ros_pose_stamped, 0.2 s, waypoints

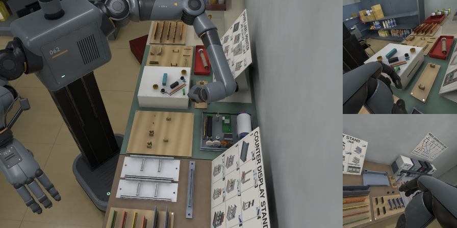R 540 -319 476, 0 0 -100, 100 0 0, 96, tips 17 -13 122, 29 106 123, 6 107 125, -18 107 121. L 400 384 136, -3 35 -94, 99 15 2, 11, tips 17 -27 108, 26 -65 109, 6 -44 75, -13 -40 67. Base. Camera 1017 -272 1125, -50 39 -77, 65 76 -5
right_pose: {position: {x: 0.5399, y: -0.3194, z: 0.4757}, orientation: {x: -0.707, y: -0.707, z: 0.000, w: 0.001}}
right_gripper: {position: 0.0960}
right_thumb: {thumb_x: 0.0168, thumb_y: -0.0127, thumb_z: 0.1219}
right_index: {index_x: 0.0291, index_y: 0.1060, index_z: 0.1235}
right_middle: {middle_x: 0.0056, middle_y: 0.1070, middle_z: 0.1246}
right_ring: {ring_x: -0.0180, ring_y: 0.1068, ring_z: 0.1211}
left_pose: {position: {x: 0.4005, y: 0.3838, z: 0.1357}, orientation: {x: -0.639, y: -0.749, z: -0.123, w: 0.126}}
left_gripper: {position: 0.0106}
left_thumb: {thumb_x: 0.0173, thumb_y: -0.0274, thumb_z: 0.1078}
left_index: {index_x: 0.0256, index_y: -0.0654, index_z: 0.1092}
left_middle: {middle_x: 0.0056, middle_y: -0.0438, middle_z: 0.0746}
left_ring: {ring_x: -0.0131, ring_y: -0.0404, ring_z: 0.0666}
base: {forward: 0.0000, left: 0.0000, turn_left: 0.000}

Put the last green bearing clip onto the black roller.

right_pose: {position: {x: 0.5385, y: -0.3192, z: 0.4763}, orientation: {x: -0.707, y: -0.707, z: 0.000, w: 0.000}}
left_pose: {position: {x: 0.3578, y: 0.3802, z: 0.1346}, orientation: {x: -0.437, y: -0.881, z: -0.094, w: 0.151}}
left_gripper: {position: 0.0110}
left_thumb: {thumb_x: 0.0174, thumb_y: -0.0274, thumb_z: 0.1079}
left_index: {index_x: 0.0253, index_y: -0.0648, index_z: 0.1092}
left_middle: {middle_x: 0.0056, middle_y: -0.0438, middle_z: 0.0747}
left_ring: {ring_x: -0.0133, ring_y: -0.0404, ring_z: 0.0667}
